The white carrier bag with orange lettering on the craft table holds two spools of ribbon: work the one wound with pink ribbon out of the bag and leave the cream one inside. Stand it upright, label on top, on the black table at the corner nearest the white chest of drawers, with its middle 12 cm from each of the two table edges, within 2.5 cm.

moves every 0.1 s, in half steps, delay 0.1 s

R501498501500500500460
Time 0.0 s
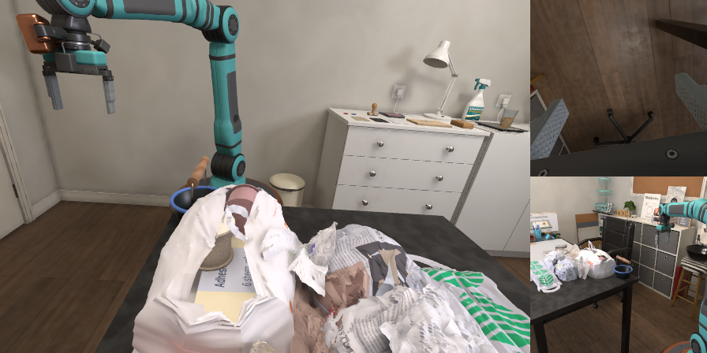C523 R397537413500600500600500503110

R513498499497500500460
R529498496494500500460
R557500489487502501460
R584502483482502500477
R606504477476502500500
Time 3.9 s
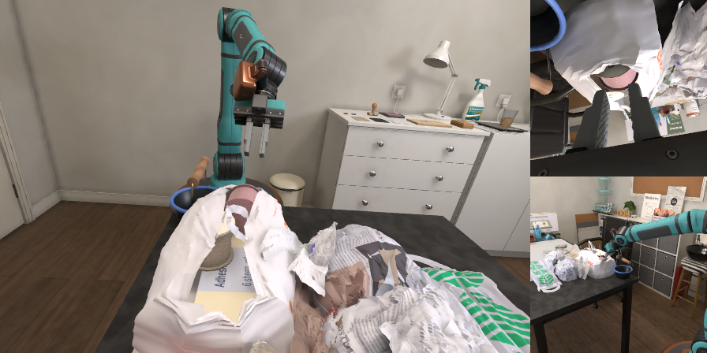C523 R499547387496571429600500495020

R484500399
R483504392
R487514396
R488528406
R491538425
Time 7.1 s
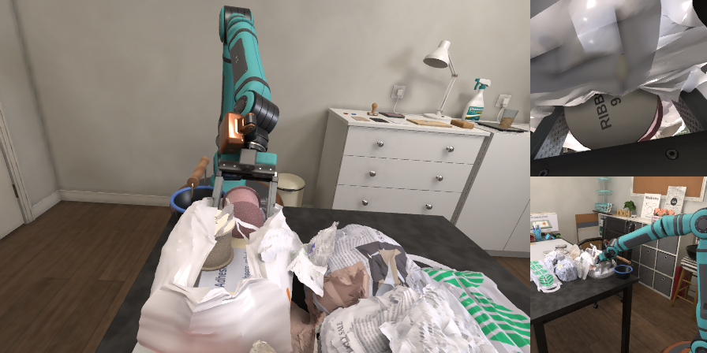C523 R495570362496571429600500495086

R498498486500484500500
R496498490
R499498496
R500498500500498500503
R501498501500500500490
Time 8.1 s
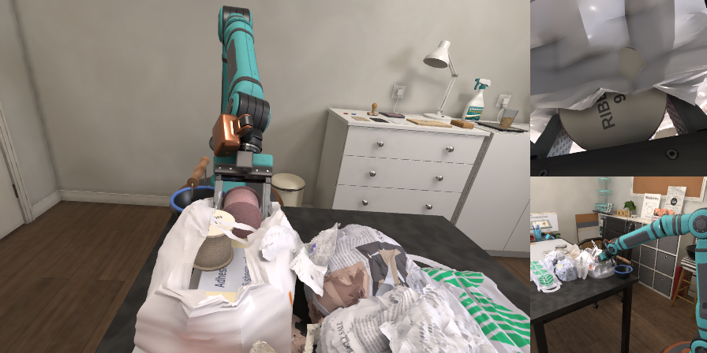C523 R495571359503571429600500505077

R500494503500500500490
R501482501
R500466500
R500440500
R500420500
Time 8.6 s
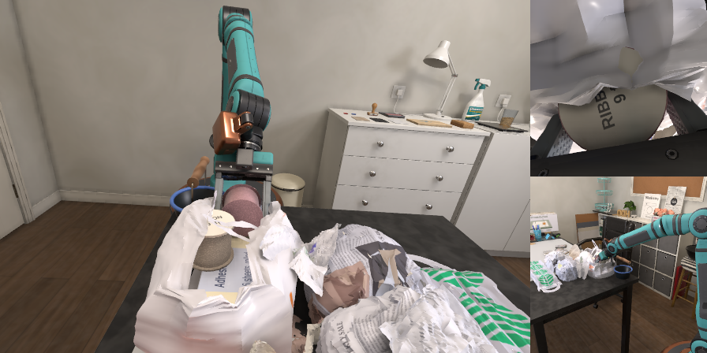C523 R495569359503571430600500505077

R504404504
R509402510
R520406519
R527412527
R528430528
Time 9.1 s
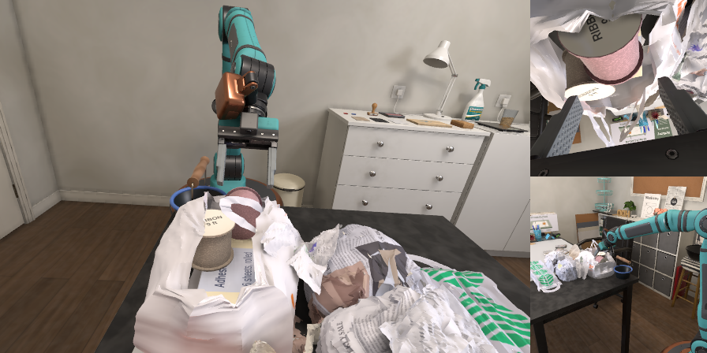C523 R497550360503571430600500505078

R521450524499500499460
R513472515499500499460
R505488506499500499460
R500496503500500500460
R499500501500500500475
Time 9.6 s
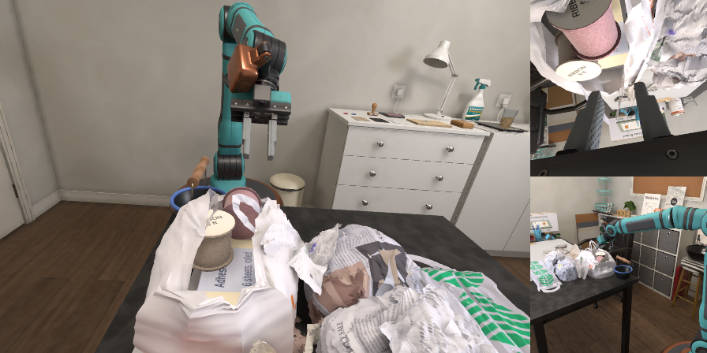C523 R501540365503571429600500504032

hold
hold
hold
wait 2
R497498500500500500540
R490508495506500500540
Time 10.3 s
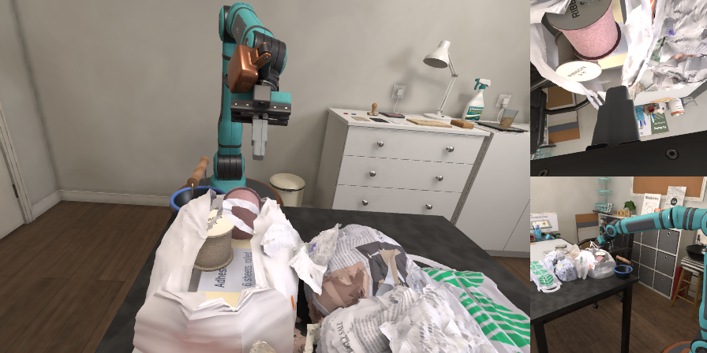C523 R501541364503571429600500504000

R482518489511500501540
R474532483517500501538
R468536480520498501500
R470542481520498501500
R473546482517500501500
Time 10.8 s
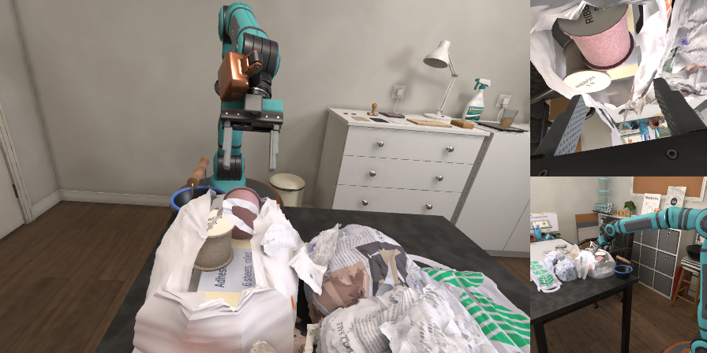C523 R497546361503577437600500505069

R481548485511500501500
R488550487
R493546493503500500500
R497540494503500500516
R500526497
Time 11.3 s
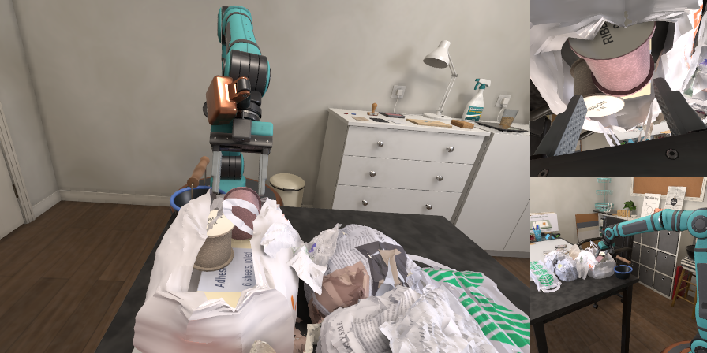C523 R494557358503582442600500505069

R500512500500500500500
hold
R500498503
R504510504
R508524506
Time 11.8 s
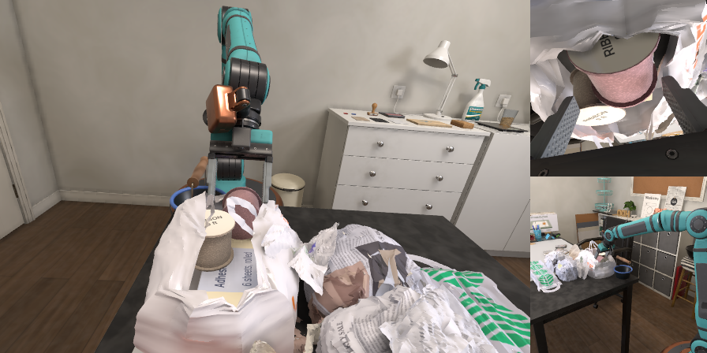C523 R494560358503582442600500505085

R510540508
R507546505
R503548503
R500542503
R500526503
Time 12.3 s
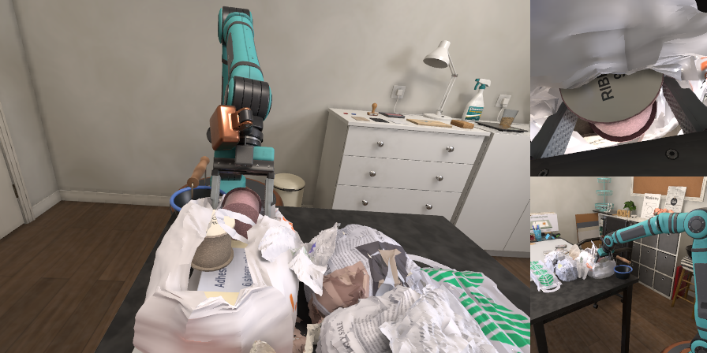C523 R495569358503582442600500505085

hold
hold
hold
hold
hold
R499498501500500500490
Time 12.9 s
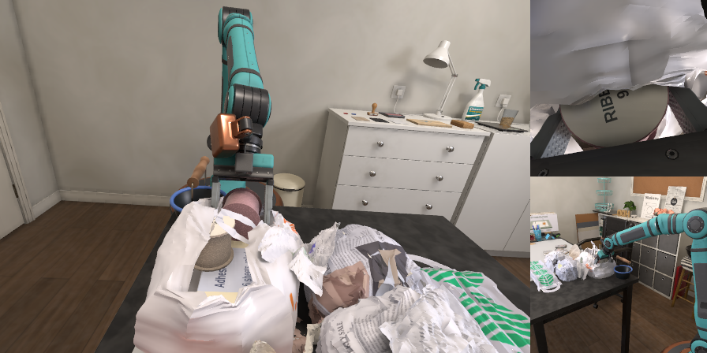C523 R495572359503582442600500505085

R499496501500500500490
R499496501500500500490
R499498501500500500490
R500490503500500500490
R498474504
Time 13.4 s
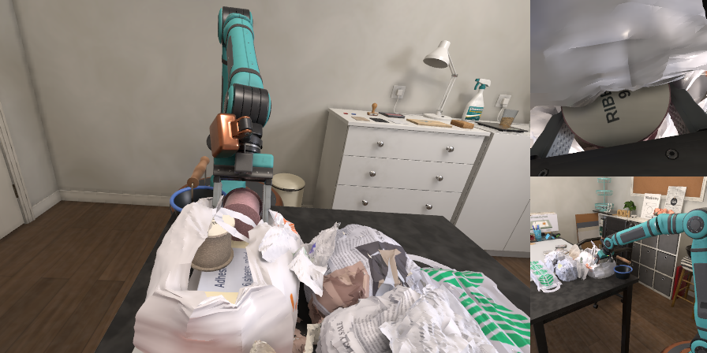C523 R495572358503582443600500505078

R500452506
R498432507
R500420508
R500412508
R500420508
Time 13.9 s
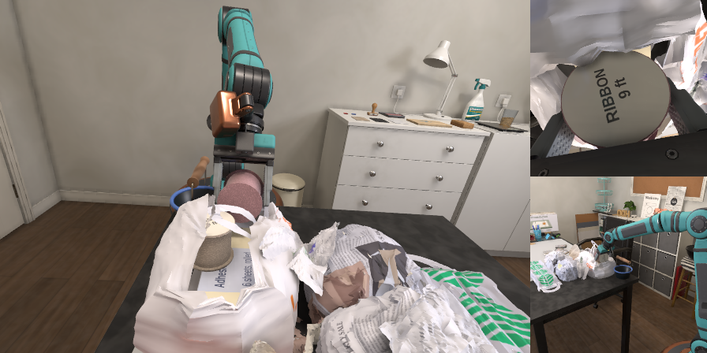C523 R495560360503582443600500505078

R500434506
R498456504
hold
hold
hold
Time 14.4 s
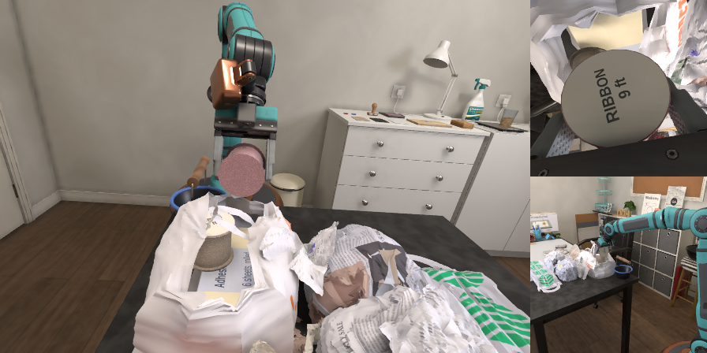C523 R495550360503582443600500505078

hold
R500496503
R505494506501502499500
R516488512506506495500
R533480521512512489500
R554472532518518481500
R569468540522522477500
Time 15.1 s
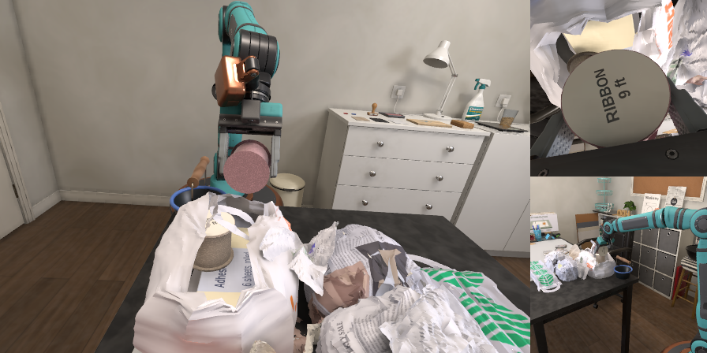C523 R498548362504584446600496501078

R578468545525524474500
R583474544527526473500
R586482541528526472500
R589492536528528472500
R589500533528526472500
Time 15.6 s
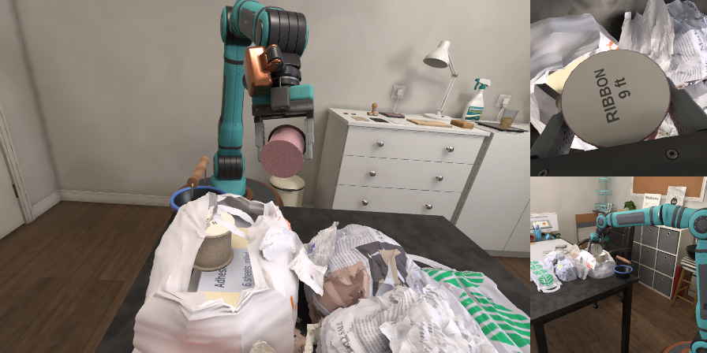C523 R516543371512591461596479480078

R591508529528526472500
R589512527527526470500
R591512526527528470500
R591512526527528470500
R591514526528526472500
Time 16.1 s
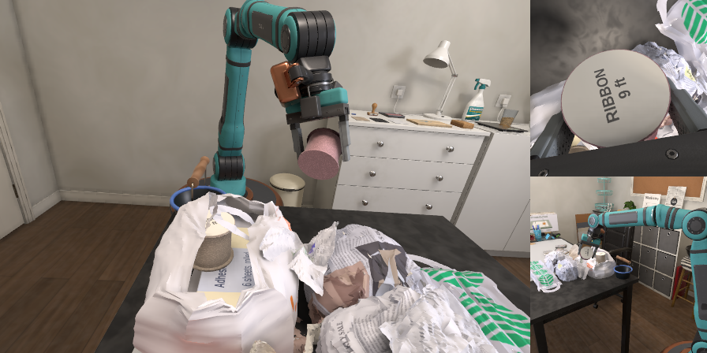C523 R535545377525594476583467455078

R591516523528526472500
R591516523528526472500
R592518522528528472500
R592520522527528470500
R592522522527526470500
